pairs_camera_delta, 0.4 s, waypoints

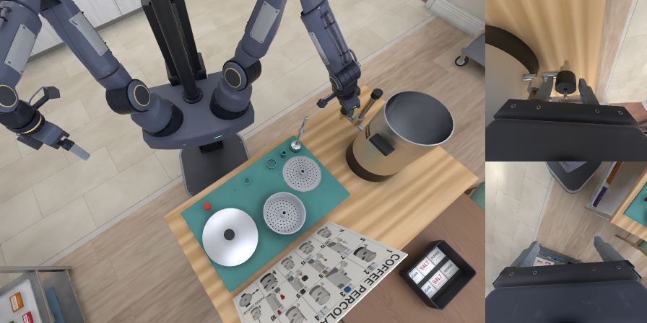R -494 -38 667, 3 41 91, 91 36 -20, 110. L 397 -205 902, 41 25 88, -32 -86 39, 50. Base. Camera 872, -3 -40 -91

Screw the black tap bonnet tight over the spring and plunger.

R: position x=+0 y=+0 z=+0 | L: position x=-1 y=+0 z=+0 rotation rx=+0.0 ry=+0.0 rz=+0.0 grip=-50
